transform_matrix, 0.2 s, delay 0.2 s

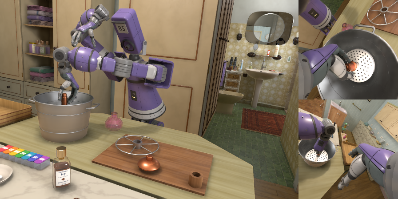R 345 -136 444, 0 0 -100, 97 -25 0, 96, tips 15 -12 123, 21 106 124, 4 106 125, -13 107 122. L 561 12 182, 45 -5 -89, 89 -10 45, 36, tips 15 -21 124, 21 -70 125, 4 -73 125, -12 -70 122. Base. Camera 1160 1014 505, -76 -60 -25, -63 77 9
right matrix: 0.253 0.967 0.003 0.345 0.967 -0.253 0.000 -0.136 0.000 0.003 -1.000 0.444; gripper: 0.096; thumb: 0.015 -0.012 0.123; index: 0.021 0.106 0.124; middle: 0.004 0.106 0.125; ring: -0.013 0.107 0.122
left matrix: 0.115 0.886 0.450 0.561 0.993 -0.104 -0.050 0.012 0.003 0.453 -0.892 0.182; gripper: 0.036; thumb: 0.015 -0.021 0.124; index: 0.021 -0.070 0.125; middle: 0.004 -0.073 0.125; ring: -0.012 -0.070 0.122
base: 0.000 0.000 0.000

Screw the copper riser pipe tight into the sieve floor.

right matrix: 0.253 0.968 0.002 0.345 0.968 -0.253 0.000 -0.136 0.000 0.002 -1.000 0.444
left matrix: -0.728 0.612 0.308 0.560 0.686 0.648 0.332 0.009 0.004 0.453 -0.891 0.182; gripper: 0.038; thumb: 0.015 -0.020 0.124; index: 0.021 -0.073 0.126; middle: 0.004 -0.074 0.126; ring: -0.012 -0.074 0.122
